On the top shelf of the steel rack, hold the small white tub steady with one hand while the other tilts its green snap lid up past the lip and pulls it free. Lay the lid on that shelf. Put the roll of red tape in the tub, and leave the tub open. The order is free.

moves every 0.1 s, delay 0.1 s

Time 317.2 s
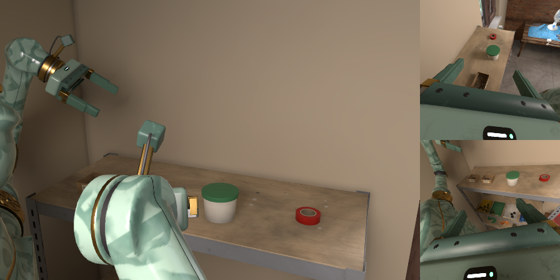C518 R474566380489541591599500512110e512602305 L436553491586551498483525405110e359590503

hold
R502503505 L503502501498501499500
R505507513501499500500 L509505502495501498500
R509512523502499500500 L517509505492502497500
R513517533502498501500 L525514508488504495500
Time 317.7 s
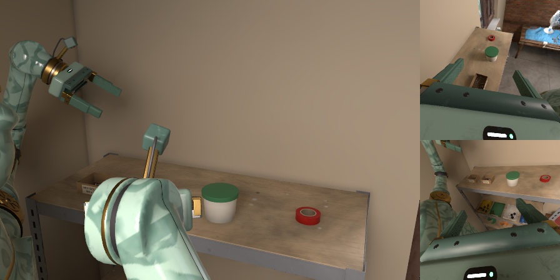C518 R476569386488540591599500513110e512606307 L439555492587548492481518403110e362594505

R515520539502498501500 L532519509486504495500
R516522541503498500500 L537523508486503497500
R516522541503498500500 L539525505487503500500
R516522540503498501500 L539526501489502503500
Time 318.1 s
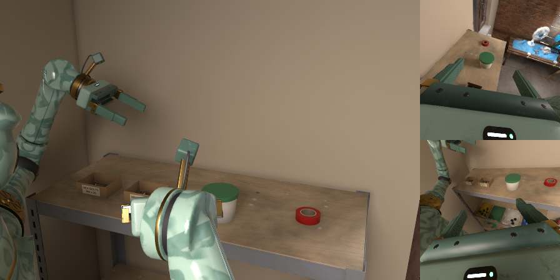C518 R483578404484537592599501517110e511616315 L456565496588542478476498403110e371605507

R516522539504498501500e493525523 L539527499493501506500e515500503
R516522540504498500500e492524524 L539528497496500509500e527500505
R517522541503498500500 L539528495498499512500e537500505
R517522541503498501500 L537527493501498515500e543498503
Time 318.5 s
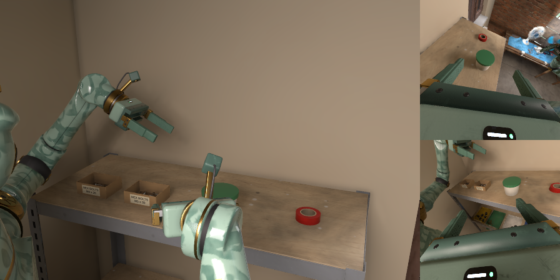C518 R490588422480532592598501521110e508626326 L473578495581552473477487404110e382605509

R517522541503498501500 L532525492504497516500
R516522540503498500500 L526522491506497516500
R515522540503499500500 L521520490507498516500
R515522540503499500500 L519518491507498516500
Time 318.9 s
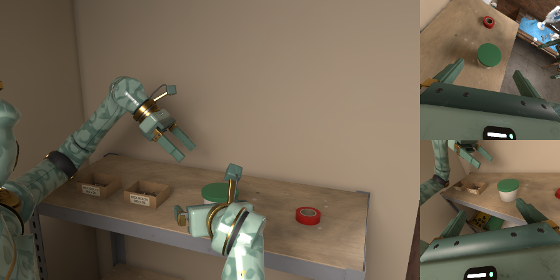C518 R497598440476528593597501525110e504631336 L486588491567572480483489402110e400601508

R516522541503498501500 L519517492507497515500
R517522541503498501500 L519517492507497515500
R517521540503499500500e488503531 L518517491507498515500
R516521538503499500500 L517515491507498515500
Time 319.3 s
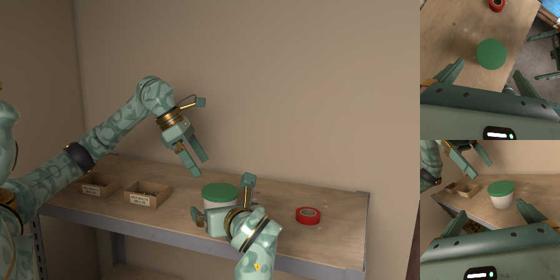C518 R504608459472524593596500529110e500632349 L494596488548587490489495401110e414594505

R512517532503499500500 L514512493505498512500
R508511523502499500500 L509508495504498508500
R505506513 L504505497503499505500
hold
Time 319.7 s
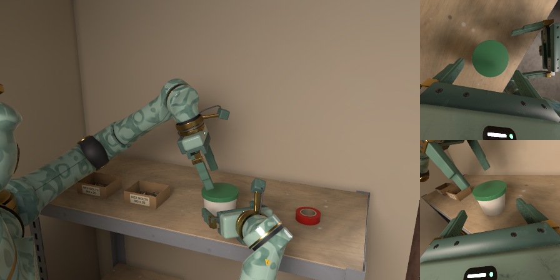C518 R508614470470521593595500531110e496630358 L499601486535594497492500400110e422589501

hold
hold
R500500500
R500500500
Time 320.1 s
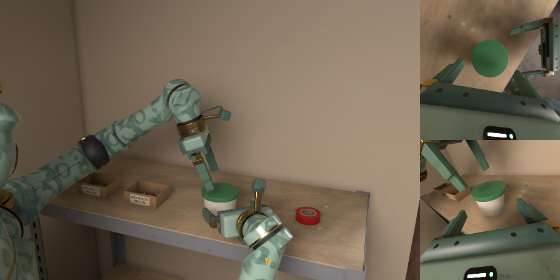C518 R508614470471521593595500530110e496630358 L499600486535594497492500400110e422589501

R499500501 L501501500500500500496
R497502507 L504506499
R495504515 L507512498
R494506521 L508515499
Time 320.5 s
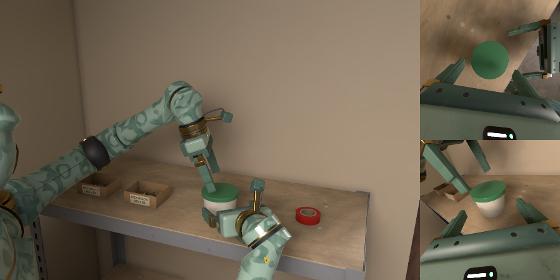C518 R507615473470521593595500530110e495629361 L501603485535594497492500400106e423591501

R492507524 L507515500
R492506523 L505514499
R493504519 L503511498
R494503515 L501506499
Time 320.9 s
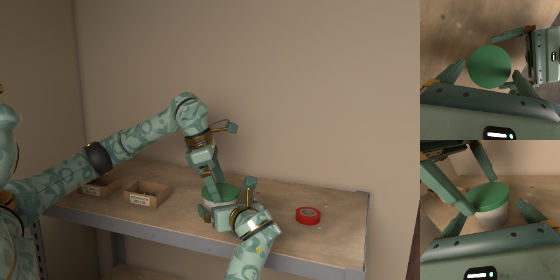C518 R504618483470521593595500531110e490625369 L504610485535594497492500400106e424595500

R496502512 L500501499
R498501506
hold
hold
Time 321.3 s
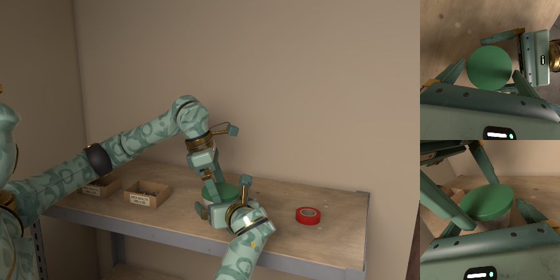C518 R503619487470521593595500530110e488623372 L504610485535594497492500400106e424595500

L500499499500500500460
L499499499500500500460
L499499500500500500460
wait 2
L500500499
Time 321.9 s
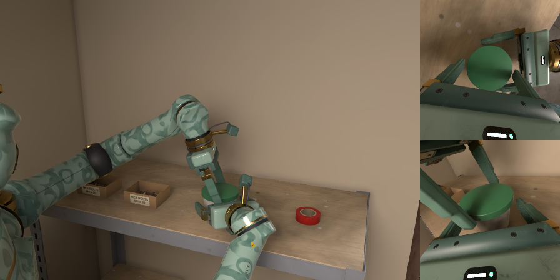C518 R503619487471521593595500530110e488623372 L504610485535594497492500400097e424595500

L500500499500500500490
L499500499500500500490
R499499500500500500460 L499500499500500500490
R499499500500500500460
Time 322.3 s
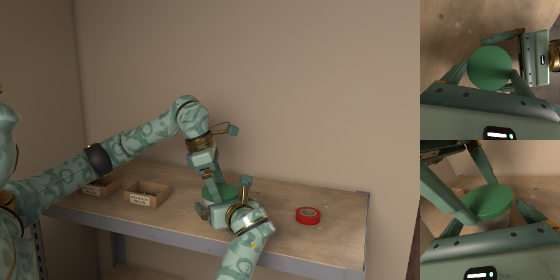C518 R503619487471521593595500530102e488623372 L504610485535594497492500400094e424595500

R500500500500500500460
R500500500500500500490
R500500500500500500490
R500500500500500500490
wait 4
L500500499498500500500
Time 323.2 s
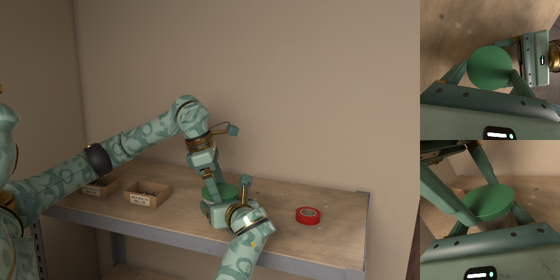C518 R503619487470521593595500530083e488623372 L504610485535594497492500400094e424595500

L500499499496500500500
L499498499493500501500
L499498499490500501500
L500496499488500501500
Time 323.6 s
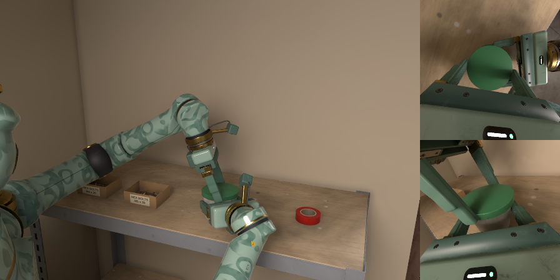C518 R503618487470521593595500531083e488623372 L504609486535593490492492401094e424595500

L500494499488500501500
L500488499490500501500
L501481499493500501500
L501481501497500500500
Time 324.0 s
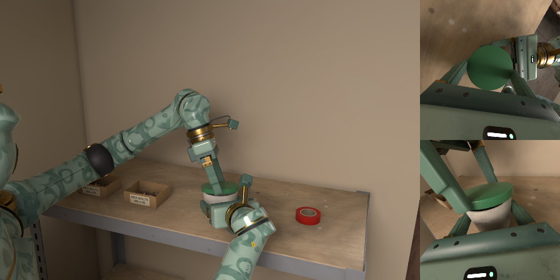C518 R503619487470521593595500530083e488623372 L504605486533591477492478403094e425593500

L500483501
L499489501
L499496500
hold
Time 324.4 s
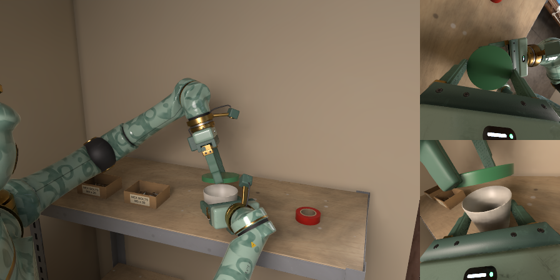C518 R503619487470521593595500530083e488623372 L504600486534591476492478403095e426590499

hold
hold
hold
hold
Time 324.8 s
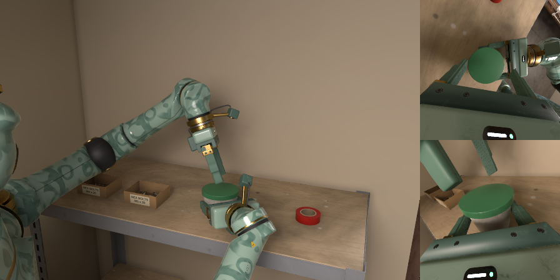C518 R503619487470521593595500530083e488623372 L504600486534591476492478403095e426590499

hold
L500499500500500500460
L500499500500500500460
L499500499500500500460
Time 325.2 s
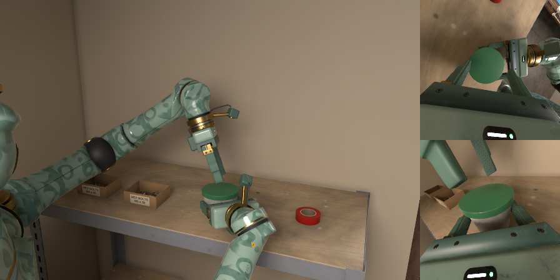C518 R503619487470521593595500530083e488623372 L504600486534591476492478403051e426590499

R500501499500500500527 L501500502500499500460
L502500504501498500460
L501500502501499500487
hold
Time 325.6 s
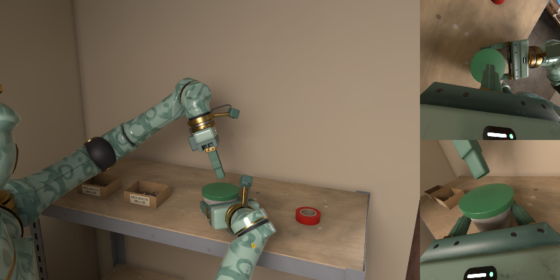C518 R503619487470520593595500530083e488623372 L505600487534591477493478403000e426590499

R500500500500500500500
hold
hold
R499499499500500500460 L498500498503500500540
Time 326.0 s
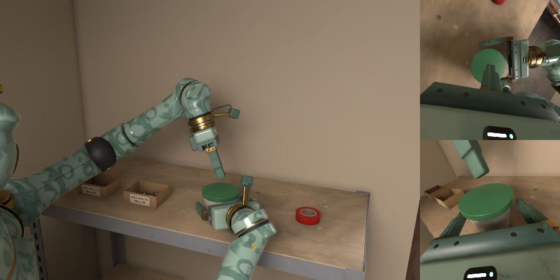C518 R504619487470520593595500530110e488623372 L505600487534591477493478403000e426590499

R499499499500500500460 L496501497506500499540
R499499499500500500460 L495502496509501499540
R499499499500500500490 L494503496511501500540
R499499499500500500490 L494503496511501499540
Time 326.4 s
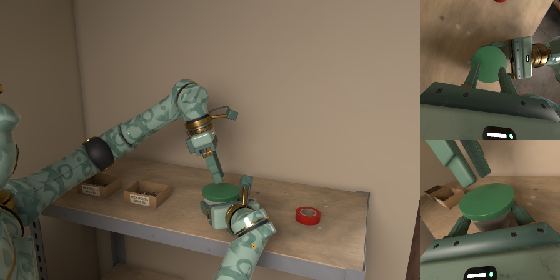C518 R503619487470520593595500530083e488623372 L503601486535593489492491401069e424590500

R500499499500500500490 L495503496509501499536
L498505498505501500500
L502508499
L504512499
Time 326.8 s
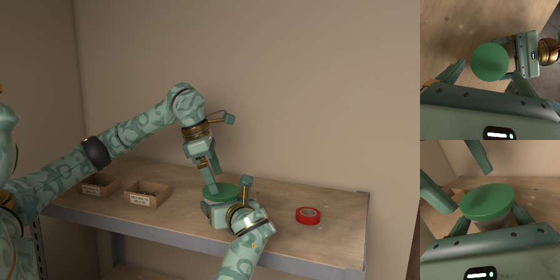C518 R503619486470520593595500530083e488623372 L502604485535594497491500400105e423590500

L505514499
L504513499
L503510499
L501505499
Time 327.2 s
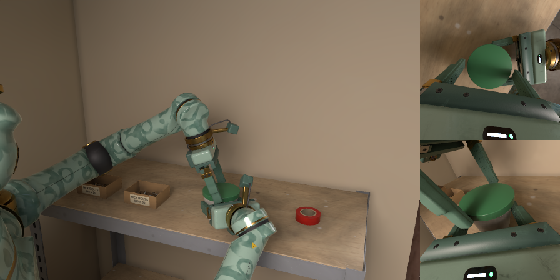C518 R504619487470520593595500530083e488623372 L504609485535594497491500400105e424593500

hold
R499500500
L499499499500500500460
L499499499500500500460
L500499499500500500460
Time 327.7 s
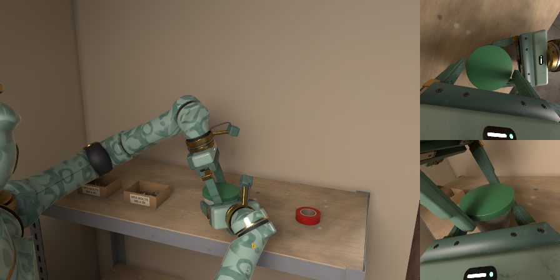C518 R503619487470520593595500530083e488623372 L505610485535594497491500400094e424594500

L500499499500500500490
L499499499500500500490
L499500499500500500490
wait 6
R499499499
hold
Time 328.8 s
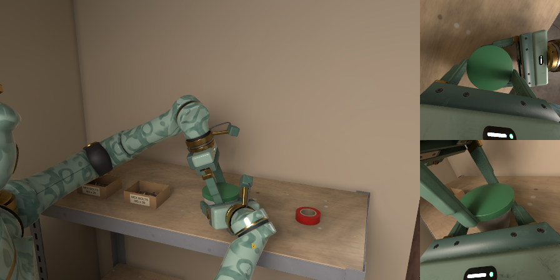C518 R503619487470520593595500530083e488623372 L505610485535594497491500400094e424594500

hold
L500499500498500500500
L500498500496500500500
L499498500494500500500
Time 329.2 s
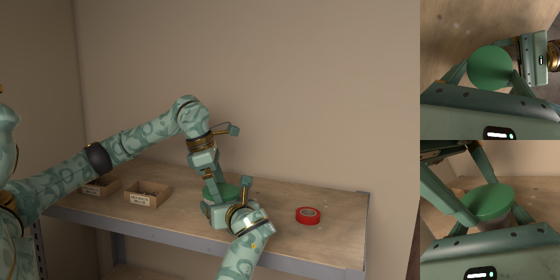C518 R503619486470520593595500530083e488623372 L505610485535594495491498400094e424594500

L499498500491499501500
L500497500490499501500
L500494500490500501500
L500489500492500501500
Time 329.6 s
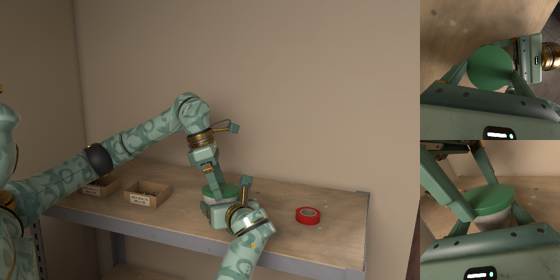C518 R503619487470520593595500530083e488623372 L505609485534592483492484402094e425595500

L500483500495500500500
L499481500
L499482500
L499489500500500500500
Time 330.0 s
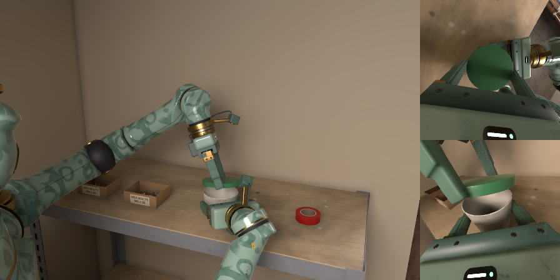C518 R503619486470520593595500530083e488623372 L505602485534591476492478403094e426590499

hold
R500499500 L500499500
hold
R499499500500500500527 L500500501500499500500
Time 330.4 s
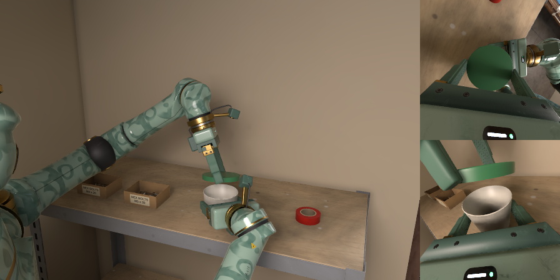C518 R503619487470520593595500530083e488623372 L505600485534591476492478403094e426589499

L504501508501496500500
L509502517503493501500
L515503528504489501500
R501500498 L520504537505485501500
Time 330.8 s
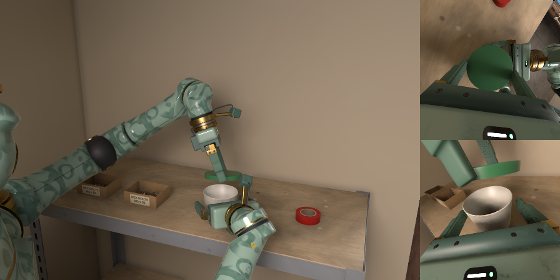C518 R503619487470520593595500530110e488623372 L508601491534592481500480402094e428588497

R503498490 L521505541507483501500
R505495481 L521506541508482501500
R508492468 L519511536507482501500
R509490457 L516517530507482501500
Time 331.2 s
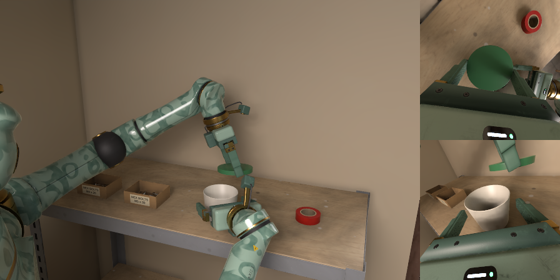C518 R505617481471520593595500530110e493628364 L517604509534594497525488404094e437584490

R502490452 L512526523508482500500
R492490452 L507533517507483500500e500515503
R485489454e508520462 L503533512505487501500
R482489454e505518464 L500527507503491500500
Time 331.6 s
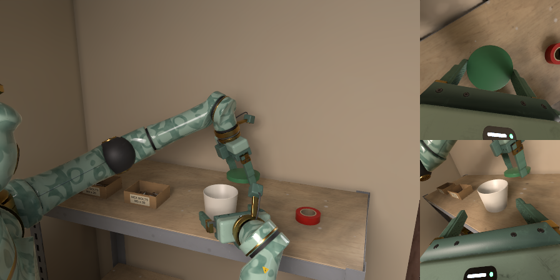C518 R505613460471520594596500529110e499636347 L522616518531594515549498413094e439589489

R482490455 L500520502502495500500
R484490457 L500514500501498500500
R487493466 L500507499
R491495478 L499502499
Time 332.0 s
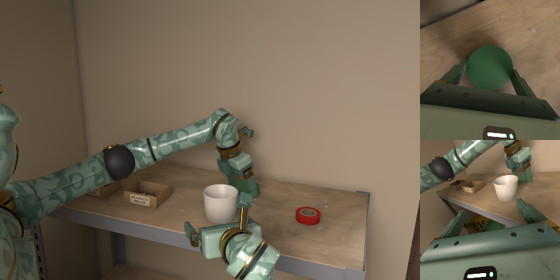C518 R498609441471520594596500529110e500641332 L522625520529594519555500417094e439593491

R495497490
hold
hold
hold
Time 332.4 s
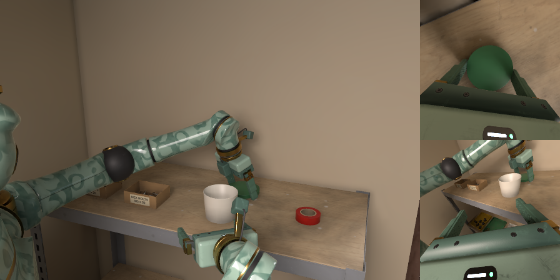C518 R496608437471520593595500530110e500642330 L522625520530594519555500417094e438593491

hold
hold
R499499499
L499499499
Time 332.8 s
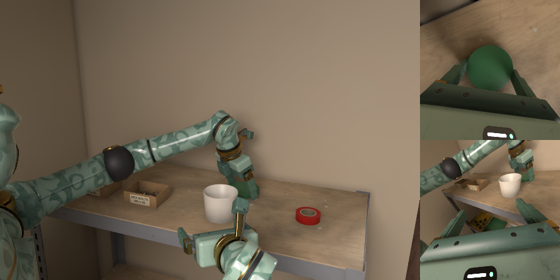C518 R496608437470520593595500530110e500642330 L522625520530594519555500417094e439593491

hold
hold
L499499500500500500516
hold
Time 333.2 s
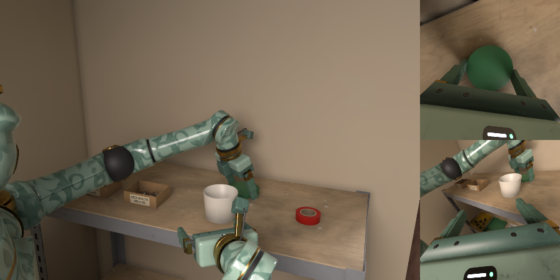C518 R496608437470520593595500530110e500642330 L522625519530594519555500417094e438593491

hold
hold
L500498499
L503489497501501499500
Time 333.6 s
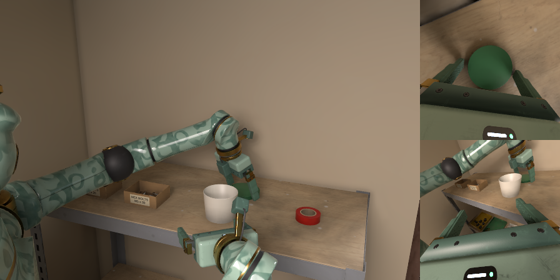C518 R496608437470520593595500530110e500642330 L522625520530594519555500417110e438593491

L507480493502503497500
L516476483503506494500
L526476472503508492460
L533485463504508491460
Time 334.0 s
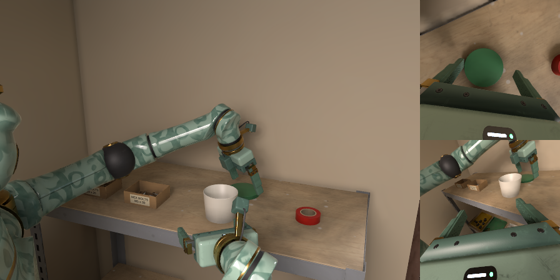C518 R496608437470520593595500530110e500642330 L527616514537591520549499413107e441589488

L536495459504508491460
L537499458503508492460e517502483
L537499459503508492460
L536498459504508491470
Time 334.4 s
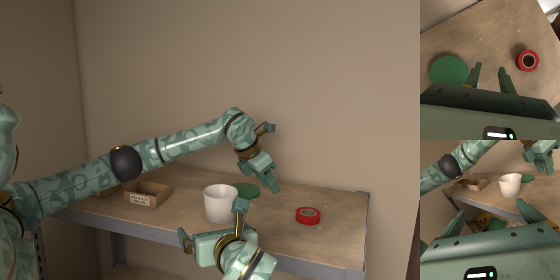C518 R496608437470520593595500530110e500642330 L543614497550584520538499408016e448590480

L533498460504508491500
L526498469503506493500
L517499480502504496500
L508500490
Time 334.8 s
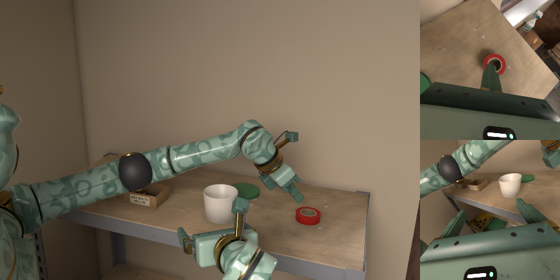C518 R496608437470520593595500530110e500642330 L557613481561577518529500404000e455592472

hold
L499499501500500499500
hold
hold
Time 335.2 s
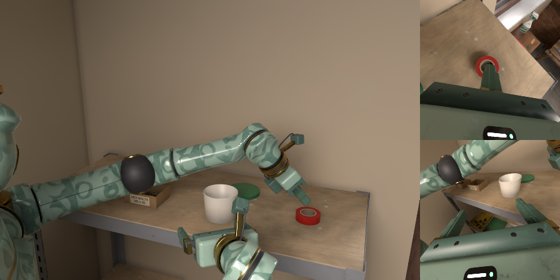C518 R496608437470520593595500530110e500642330 L558613480562577518528500404000e455592472

hold
hold
hold
L500500501
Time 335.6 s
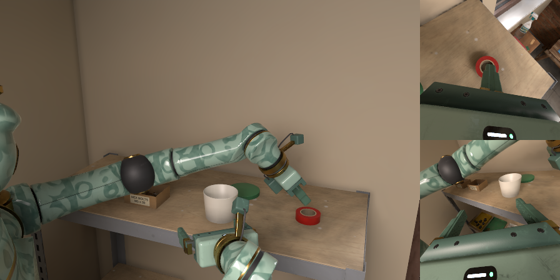C518 R496608437470520593595500530110e500642330 L558613480562577518528500404000e455592472

hold
hold
hold
L503505502
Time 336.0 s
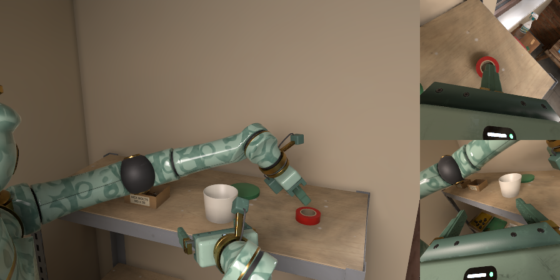C518 R496608437470520593595500530110e500642330 L558613480562577518528500404000e455592471

L506510504
L504512502
L501511500
L499511500
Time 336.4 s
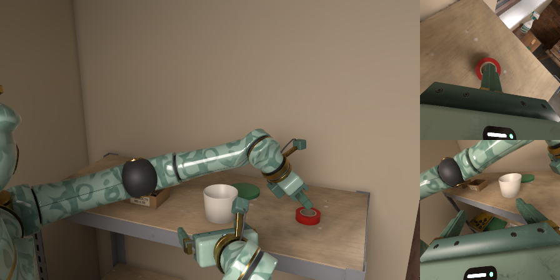C518 R497608437470520593595500530110e500642330 L560618481562577518528500404000e456594470

L498511500
L495508499
L492505497499500501500
L486502496498500505500
